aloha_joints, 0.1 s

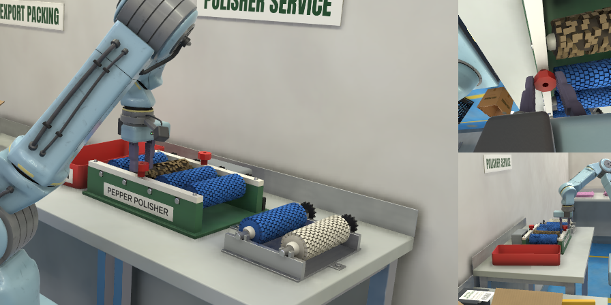R joints 55 36 92 123 -62 77 -56, 414 73 100, 0 0 -100, 100 3 0, 30. Torso joints 428. Camera -361 -811 404, 75 62 -22, 65 -76 7
[0.961, 0.624, 1.610, 2.143, -1.076, 1.337, -0.978, 0.42, 0.428]

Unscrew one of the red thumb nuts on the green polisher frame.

[0.969, 0.696, 1.655, 2.148, -1.162, 1.403, -1.392, 0.02, 0.429]
